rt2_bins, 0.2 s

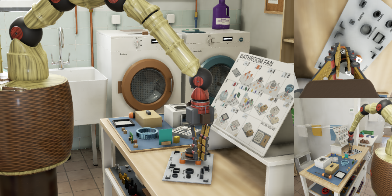R 410 -609 48, 0 -1 -100, -96 27 0, 13. Base. Camera -640 -1631 616, 60 76 -24, 78 -62 0

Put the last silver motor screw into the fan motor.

0 128 130 143 128 128 128 230 128 128 128
